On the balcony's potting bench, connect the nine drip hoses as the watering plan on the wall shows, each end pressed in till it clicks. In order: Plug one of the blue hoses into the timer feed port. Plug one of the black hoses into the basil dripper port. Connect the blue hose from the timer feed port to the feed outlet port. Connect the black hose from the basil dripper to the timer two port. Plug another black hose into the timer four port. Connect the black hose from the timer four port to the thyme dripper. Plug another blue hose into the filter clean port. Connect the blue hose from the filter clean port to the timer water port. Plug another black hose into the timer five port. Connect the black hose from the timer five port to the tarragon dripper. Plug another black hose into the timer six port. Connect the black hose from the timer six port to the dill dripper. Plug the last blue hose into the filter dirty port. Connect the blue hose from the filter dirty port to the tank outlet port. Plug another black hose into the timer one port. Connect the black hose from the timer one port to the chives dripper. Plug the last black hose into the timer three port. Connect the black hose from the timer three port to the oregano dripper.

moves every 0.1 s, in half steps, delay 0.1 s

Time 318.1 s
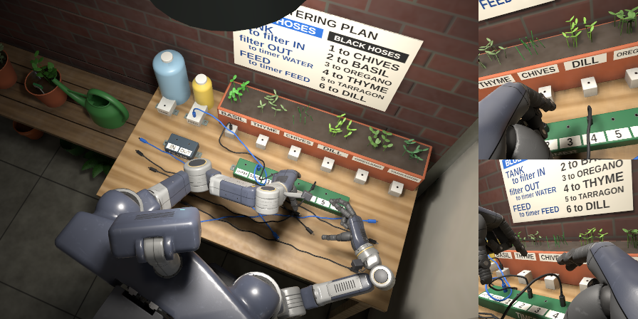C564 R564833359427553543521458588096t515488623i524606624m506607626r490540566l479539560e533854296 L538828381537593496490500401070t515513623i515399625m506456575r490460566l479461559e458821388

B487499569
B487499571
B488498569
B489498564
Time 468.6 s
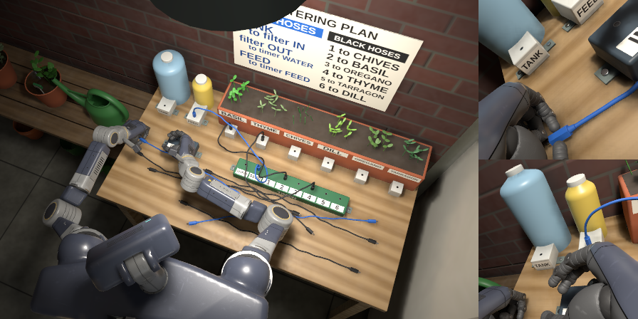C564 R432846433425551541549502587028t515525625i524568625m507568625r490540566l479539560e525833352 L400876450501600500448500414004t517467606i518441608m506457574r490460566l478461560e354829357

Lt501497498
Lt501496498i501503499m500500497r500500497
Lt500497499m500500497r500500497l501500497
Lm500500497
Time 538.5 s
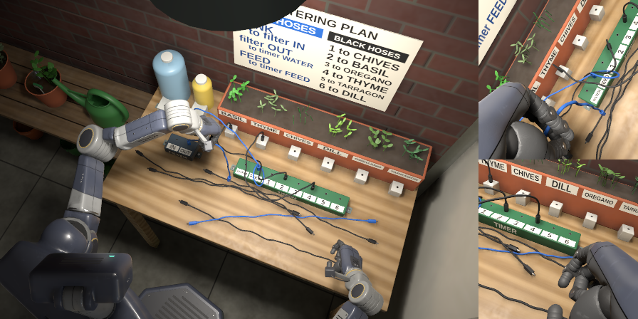C564 R566837325461591516537500593012t517528606i518566608m506543574r490540566l479539560e534808230 L471796402480596483426474438000t515458624i524451625m507449626r490459559l478460554e393778396

hold
hold
L473492494504498499500e475496502
L445488492505496497500e441486503
L431488487505494495500e423484500
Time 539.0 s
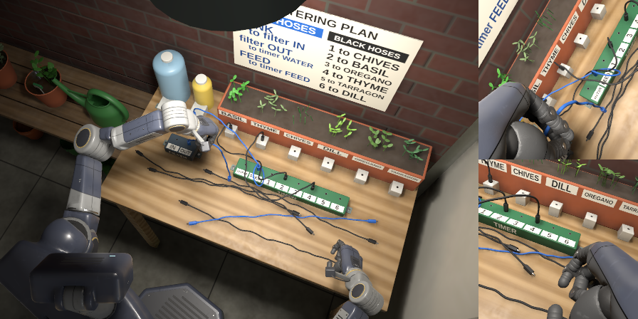C564 R566837325461591516537500593012t517528606i518566608m506543574r490540566l479539560e534808230 L467796402481597484426475437000t515458624i524451625m507449626r490459559l478460554e391777396

L428494483505492495500e422478494
L433506474505492495500e424494492
L441518465505492495500e438512493
L449528460505492497500
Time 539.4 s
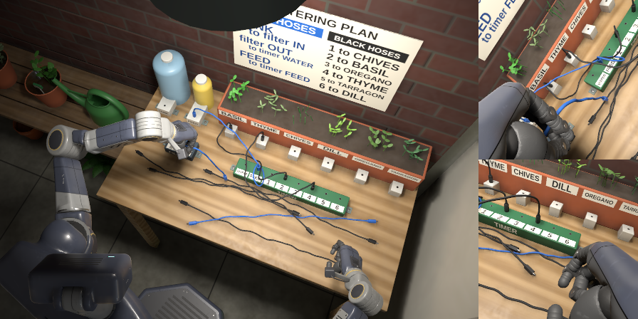C564 R566837325461591516537500593012t517528606i518566608m506543574r490540566l479539560e534808230 L453796397486598487429481432000t515458624i524451625m507449626r490459559l478460554e373774395

L455536461505492497500
L454544467505492497500
L451548476505492497500
L451550487503492496500
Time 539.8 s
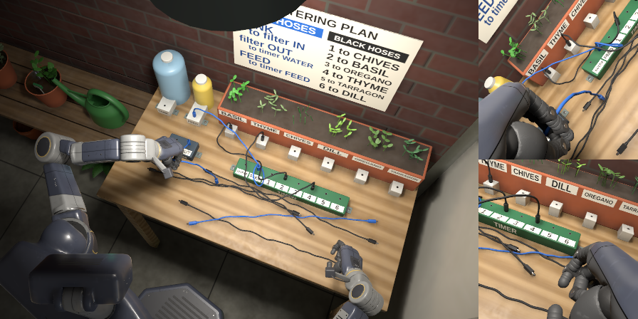C564 R566837325461591516537500593012t517528606i518566608m506543574r490540566l479539560e534808230 L443805389490599490433485427000t515458624i524451625m506450626r490459559l478460554e362781393

L452552497503492496500e441542477
L455554505505494497500e444540471
L458556508505494497500e448544468
L462556512505494497500
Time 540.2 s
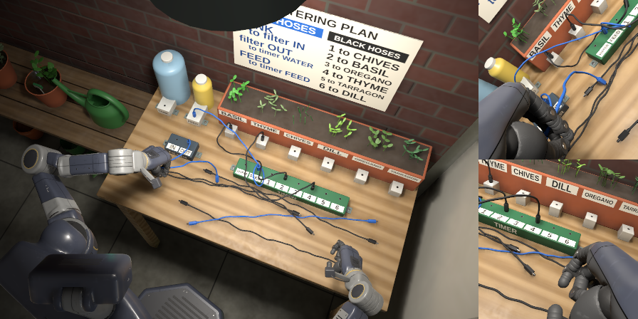C564 R566837325461591516537500593012t517528606i518566608m506543574r490540566l479539560e534808230 L433817389493599492437490423000t515458624i524451625m506450626r490459559l478460554e349790387

L463558515
L463558517502496498500
L465558517502494498500
L465558517505494497500e461542450
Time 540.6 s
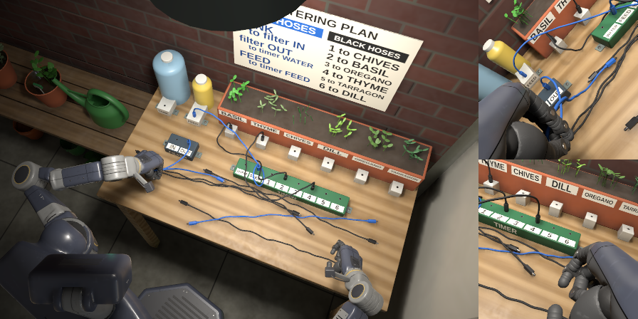C564 R566837325461591516537500593012t517528606i518566608m506543574r490540566l479539560e534808230 L426830393495600494440492421000t515458624i524451625m506450626r490459559l478460554e338802378

L467558517505496497500e462542446
L467558517504496499500e468540447
L469560518504494499500e472536447
L471562516505494497500
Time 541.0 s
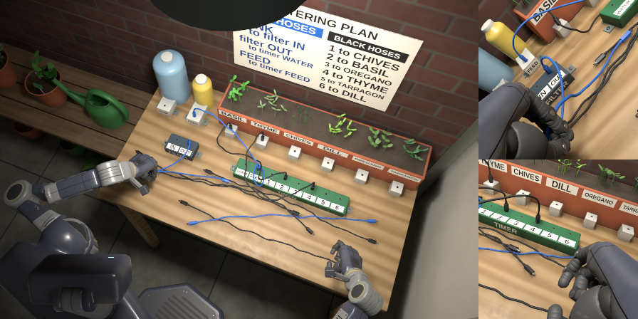C564 R566837325461591516537500593012t517528606i518566608m506543574r490540566l479539560e534808230 L419844397497600497442496418000t515458624i524451625m506450626r490459559l478460554e330811366

L471560516505494497500
L474554514505494497500
L478544513
L487524506
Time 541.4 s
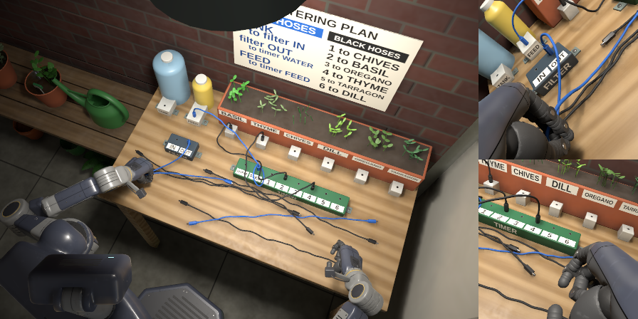C564 R566837325461591516537500593012t517528606i518566608m506543574r490540566l479539560e534808230 L413857400500600500446500416000t515458624i524451625m506450626r490459559l478460554e326819354

hold
L498500498
L498500498
hold
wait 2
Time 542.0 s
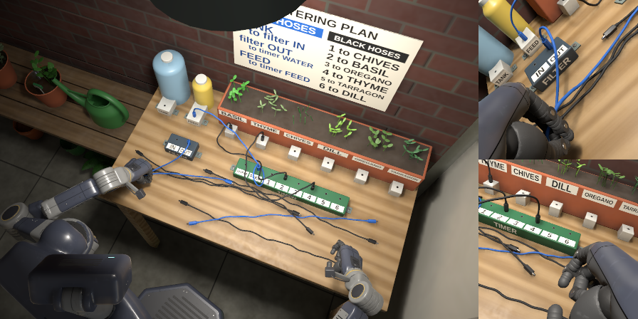C564 R566837325461591516537500593012t517528606i518566608m506543574r490540566l479539560e534808230 L412859401500600500446500416000t515458624i524451625m506450626r490459559l478460554e325821351

hold
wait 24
L511470496500504500500
L525440494500510502500e512466554
L534424491498514502500e518452569
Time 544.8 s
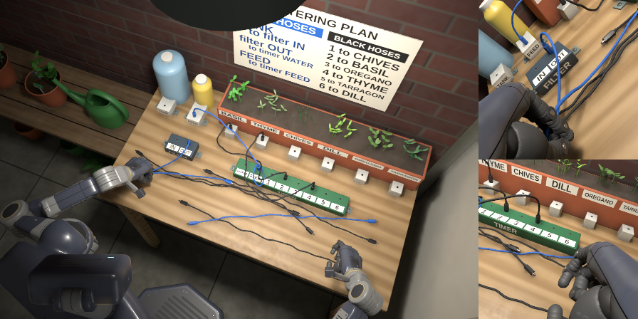C564 R566837325461591516537500593012t517528606i518566608m506543574r490540566l479539560e534808230 L414854400500600500444500417000t515458624i524451625m506450626r490459559l478460554e325820353

L538416490496516501500e525448573
L538412488498518502500e530446569
L538414490497518504500e536442568
L538416492497518504500e541442563
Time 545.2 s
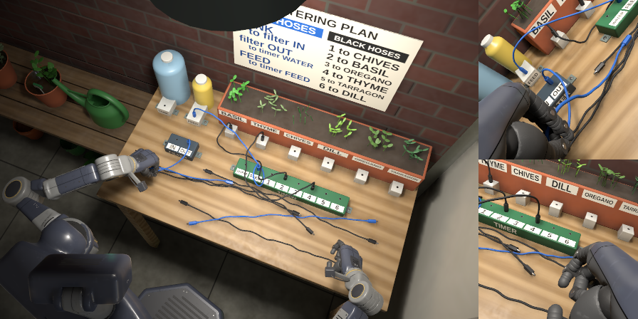C564 R566837325461591516537500593012t517528606i518566608m506543574r490540566l479539560e534808230 L422836399497600498434497425000t515458624i524451625m506450626r490459559l478460554e330808368

L539416494498516502500e542442555
L545420499496516501500e547440552
L550426506496516501500e555444549
L552432514498516502500
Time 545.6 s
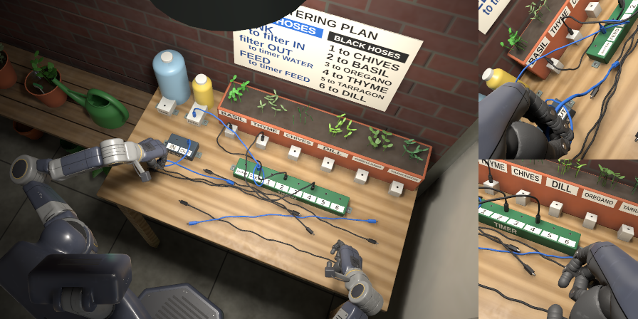C564 R566837325461591516537500593012t517528606i518566608m506543574r490540566l479539560e534808230 L434816398495600496424493435000t515458624i524451625m506450626r490459559l478460554e343792384

L552436518499516504500
L554438518500516502500
L554438518498516502500
L550436518498516502500
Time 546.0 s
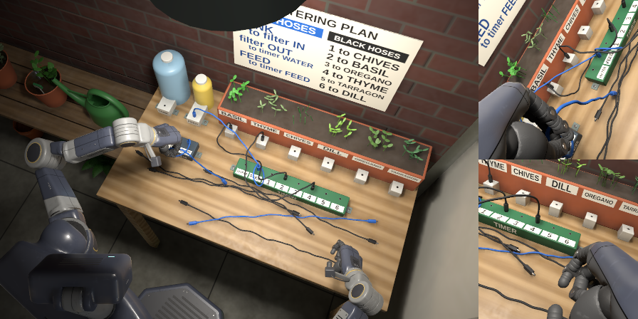C564 R566837325461591516537500593012t517528606i518566608m506543574r490540566l479539560e534808230 L444804402492600495418491444000t515458624i524451625m506450626r490459559l478460554e353784390

L546440515498516502500
L527454506499518504500e541468508
L507470497499518504500e518476501
L489484492500516502500e504496501
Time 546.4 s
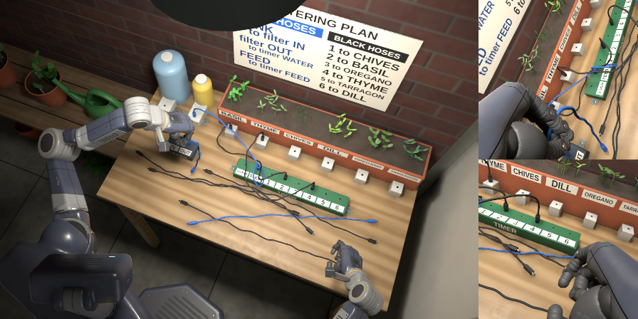C564 R566837325461591516537500593012t517528606i518566608m506543574r490540566l479539560e534808230 L453792405488599495411487456000t515458624i524451625m506450626r490459559l478460554e366776394

L479492489500514502500e494502499
L476496486500512502500
L476498484500512502500
L478500485500512502500
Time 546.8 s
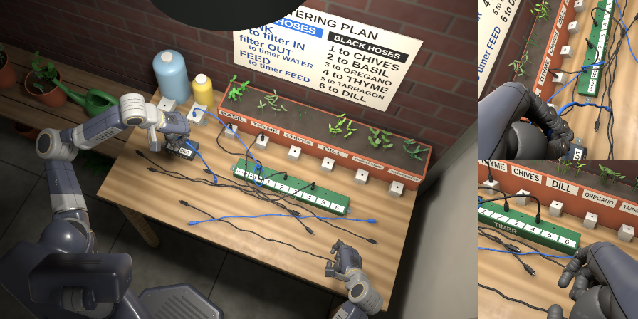C564 R566837325461591516537500593012t517528606i518566608m506543574r490540566l479539560e534808230 L449792403486599495407485465000t515458624i524451625m507449626r490459559l478460554e365775393

L478500486500510502500
L478500486500510502500
L478500485500510502500
L478500485500510502500
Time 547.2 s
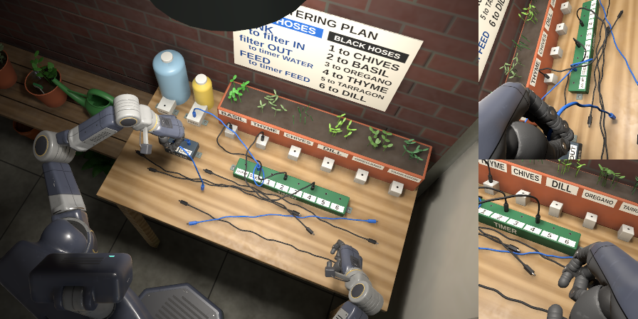C564 R566837325461591516537500593012t517528606i518566608m506543574r490540566l479539560e534808230 L444793401484599496405484473000t515458624i524451625m507449626r490459559l478460554e362778393

L480498487500508502500
L487496490500506500500
hold
hold
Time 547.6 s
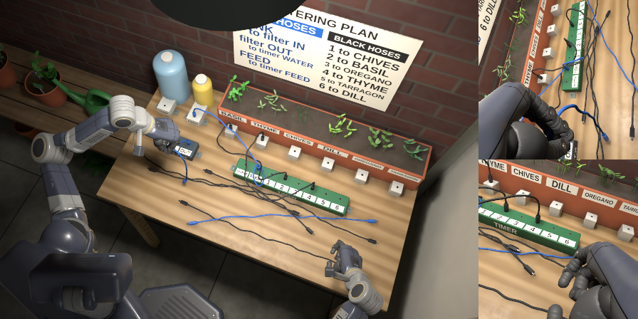C564 R566837325461591516537500593012t517528606i518566608m506543574r490540566l479539560e534808230 L441793399483599496404483479000t515458624i524451625m507448627r490459559l478460554e359780392

L499496496
hold
hold
hold
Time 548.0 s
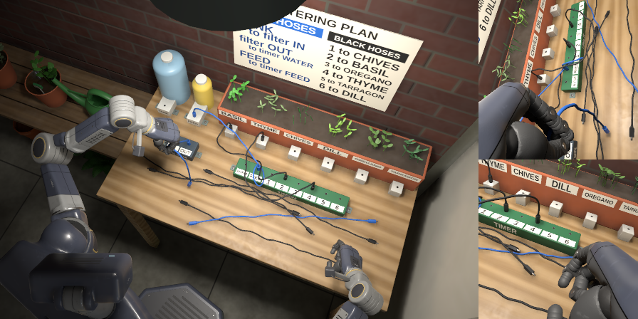C564 R566837325461591516537500593012t517528606i518566608m506543574r490540566l479539560e534808230 L441793399483598496404483479000t515458624i524451625m507449627r490459559l478460554e359780392

hold
hold
hold
hold
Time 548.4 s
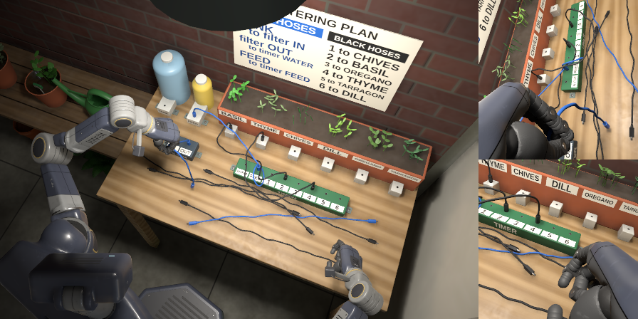C564 R566837325461591516537500593012t517528606i518566608m506543574r490540566l479539560e534808230 L441793399483598496404483479000t515458624i524451625m507449627r490459559l478460554e359780392

hold
hold
hold
hold
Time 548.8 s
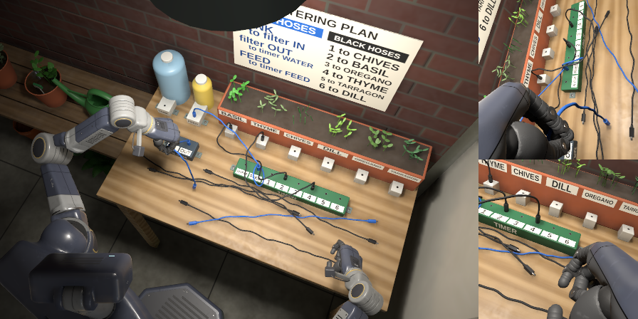C564 R566837325461591516537500593012t517528606i518566608m506543574r490540566l479539560e534808230 L441793399483598496404483479000t515458624i524451625m507449627r490459559l478460554e359780392

hold
hold
hold
hold
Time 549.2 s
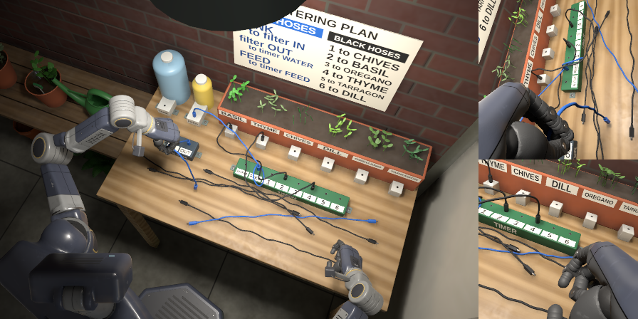C564 R566837325461591516537500593012t517528606i518566608m506543574r490540566l479539560e534808230 L441793399483598496404483479000t515458624i524451625m507449627r490459559l478460554e359780392

hold
hold
hold
hold
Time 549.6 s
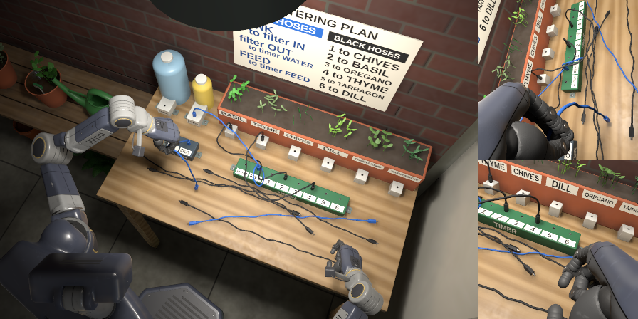C564 R566837325461591516537500593012t517528606i518566608m506543574r490540566l479539560e534808230 L441793399483598496404483479000t515458624i524451625m507449627r490459559l478460554e359780392

hold
hold
hold
hold
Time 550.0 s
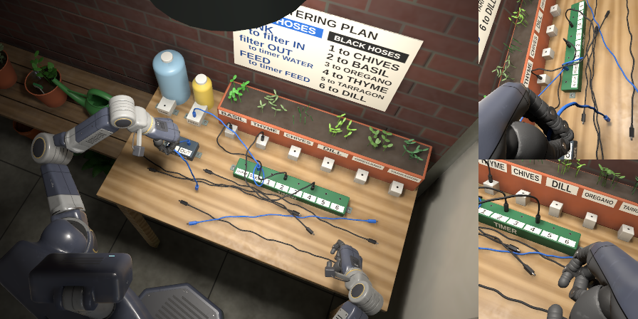C564 R566837325461591516537500593012t517528606i518566608m506543574r490540566l479539560e534808230 L441793399483598496404483479000t515458624i524451625m507449627r490459559l478460554e359780392

hold
hold
hold
hold
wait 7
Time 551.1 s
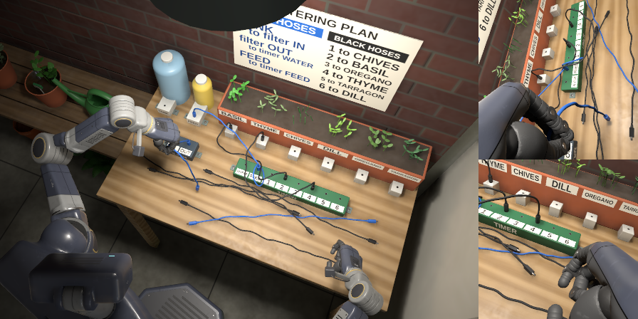C564 R566837325461591516537500593012t517528606i518566608m506543574r490540566l479539560e534808230 L441793399483598496404483479000t515458624i524451625m507449627r490459559l478460554e359780392

hold
L492510497
L486526498
L480538501500496500500
L473544506500494498500e465530489
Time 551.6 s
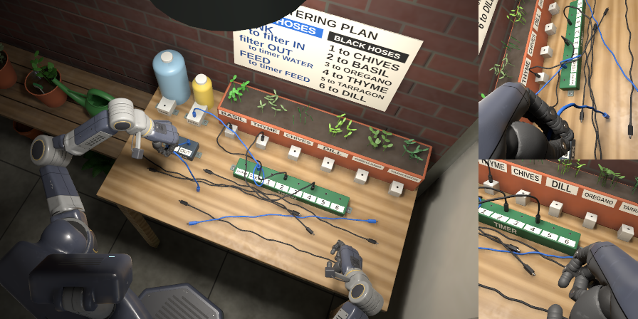C564 R566837325461591516537500593012t517528606i518566608m506543574r490540566l479539560e534808230 L439797399483599496404483479000t515458624i524451625m506450626r490459559l478460554e358782392

L462550510503490496500
L452552513503486496500
L447552514501486496500
L445554514501484496500
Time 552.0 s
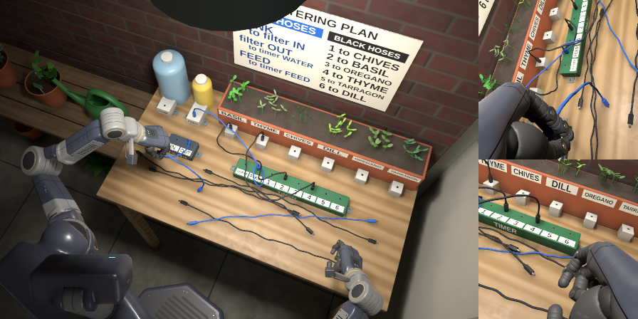C564 R566837325461591516537500593012t517528606i518566608m506543574r490540566l479539560e534809230 L431808401486599496406485470000t515458624i524451625m506450626r490459559l478460554e348791387

L443558514503482496500
L445560516503482496500e447552447
L445562516503482494500e454550442
L447566514503480494500e463556440
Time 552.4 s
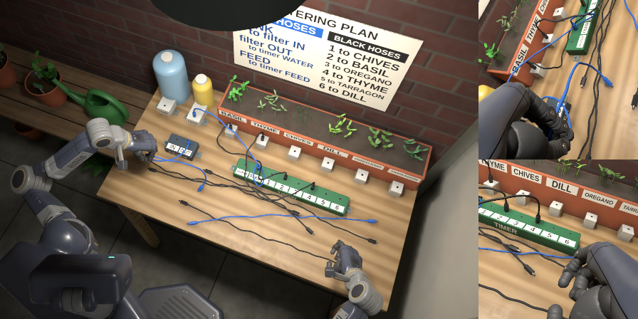C564 R566837325461591516537500593012t517528606i518566608m506543574r490540566l479539560e534808230 L419822405490599496410489458000t515458624i524451625m506450626r490459559l478460554e337803377

L448568512503480496500e467558436
L448568512503480496500e470556431
L447568514503480494500
L450568513505480495500
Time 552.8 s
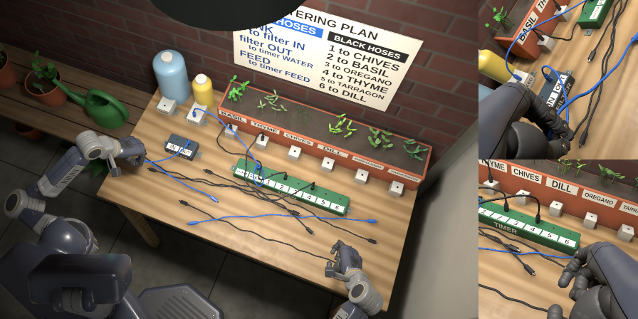C564 R566837325461591516537500593012t517528606i518566608m506543574r490540566l479539560e534808230 L406839408495600496419494442000t515458624i524451625m506450626r490459559l478460554e328819357

L454566511505480497500
L460564510502482498500
L466562509502484498500e502536446
L471558508505486497500
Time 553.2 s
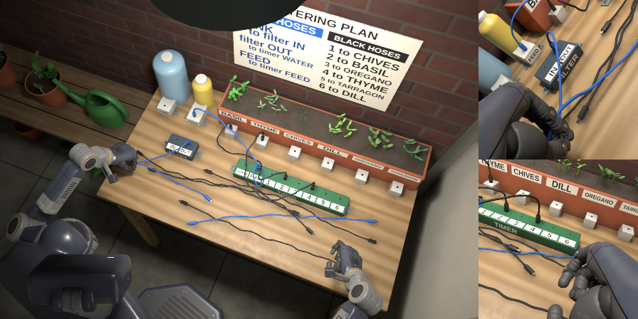C564 R566837325461591516537500593012t517528606i518566608m506543574r490540566l479539560e534808230 L398852411498600498426497432000t515458624i524451625m506450626r490459559l478460554e328828346

L477548505503490496500
L483534505502492498500e546560466
L485528506502492500500e586590467
L492518499e568564478
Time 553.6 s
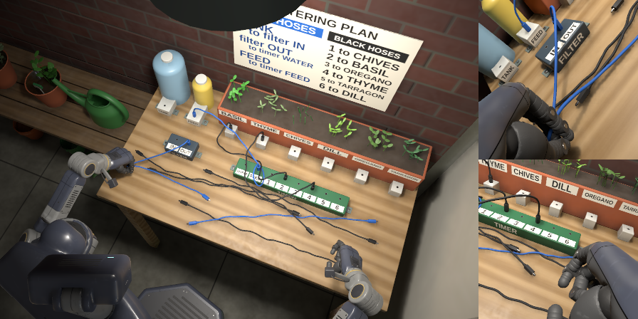C564 R566837325461591516537500593012t517528606i518566608m506543574r490540566l479539560e534808230 L394862412500600500432500427000t515458624i524451625m506450626r490459559l478460554e333838336

L496506497
hold
hold
hold
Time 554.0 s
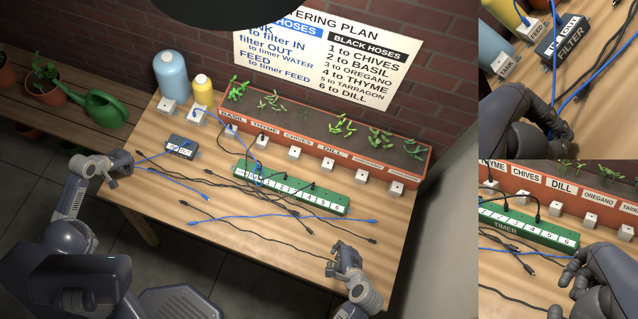C564 R566837325461591516537500593012t517528606i518566608m506543574r490540566l479539560e534808230 L393864412500600500433500426000t515458624i524451625m506450626r490459559l478460554e341846333

hold
Lt501496499i499503499m500503498
Lt500504500i501495501m500495500r500500501l501500501
Lt500517501i501482502m501481501r500500502l501502503
Lt500525500i500474500m501479499r500503504l500501503
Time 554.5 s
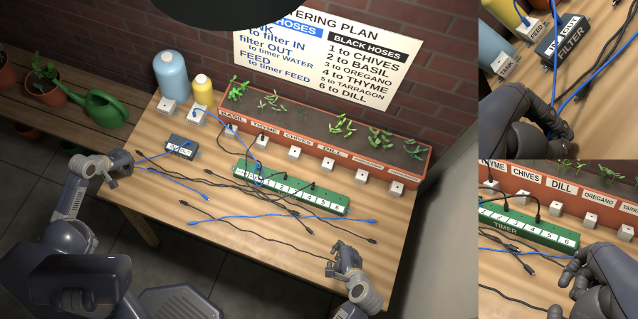C564 R566837325461591516537500593012t517528606i518566608m506543574r490540566l479539560e534808230 L393864412500600500433500426000t515459624i524450625m507449626r490459560l478460554e341846333

Lt500521500i499474499m499477499r500502504
Li497480497m498483498l500500502
Li498486497m498489498r500500502
Li498491498r500499502l501500502
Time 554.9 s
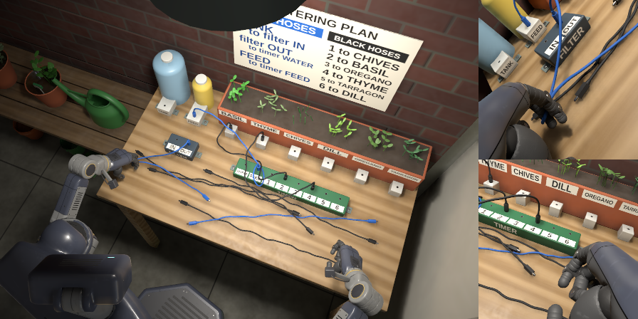C564 R566837325461591516537500593012t517528606i518566608m506543574r490540566l479539560e534808230 L393864412500600500433500426046t515483624i524423625m506420625r490461564l478461557e341846333

Lm500500499
Li500498501m501503500
Li501500501m501505500
Li501501501m501506501
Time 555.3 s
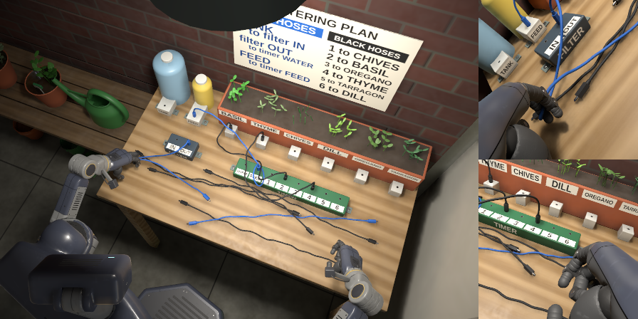C564 R566837325461591516537500593012t517528606i518566608m506543574r490540566l479539560e534808230 L393864412500600500433500426053t515484624i522416624m505415624r490460566l479461559e341846333

Li501502501m501507501
Li500501501m501507501
Li500501501m500507500
Lm500506500
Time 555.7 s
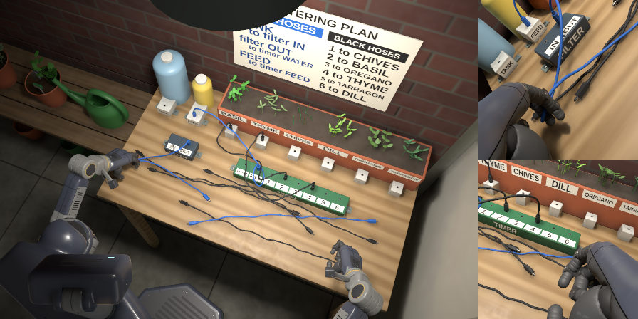C564 R566837325461591516537500593012t517528606i518566608m506543574r490540566l479539560e534808230 L393864412500600500433500426049t515484624i523421625m506419625r490460566l479461559e341846333

L500496498i501499501
L506482499m500504500e510504512
L510466500e517506523
L508454499e514502530
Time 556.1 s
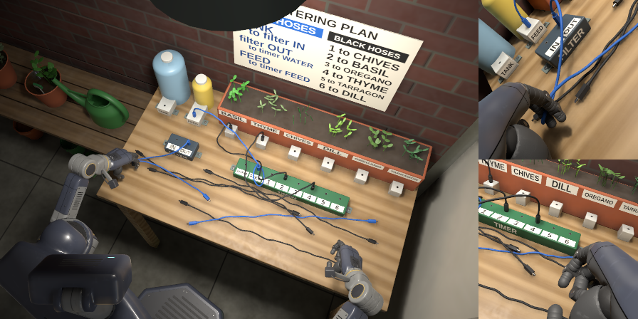C564 R566837325461591516537500593012t517528606i518566608m506543574r490540566l479539560e534808230 L394862412500600500433500426046t515484624i524423626m506422625r490460566l479461559e342846334

L505448497e507496533
L501446494
L499446494i500497499
L499448496
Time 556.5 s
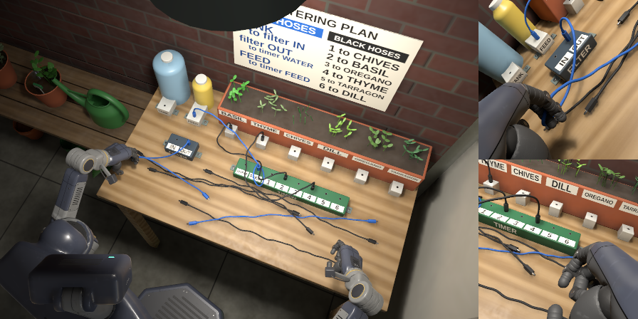C564 R566837325461591516537500593012t517528606i518566608m506543574r490540566l479539560e534808230 L395851412499600500433500426046t515484624i524423626m506423626r490460566l479461559e343845341

L501458496i500496499m500502499
L500478498
Li501496500
hold
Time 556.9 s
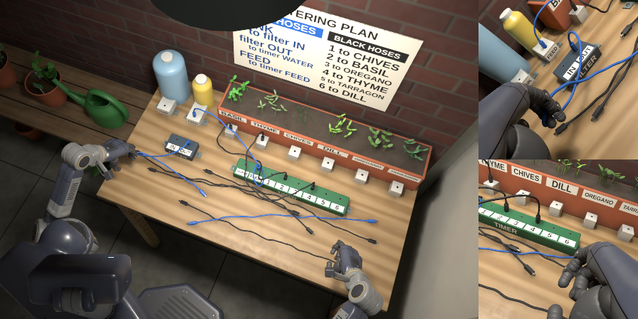C564 R566837325461591516537500593012t517528606i518566608m506543574r490540566l479539560e534808230 L396842411500600500433500426046t515484624i523423625m506423625r490460566l479461559e340841347

Li501496501
hold
L498498498m500502500
L497502493495500503500i500498500
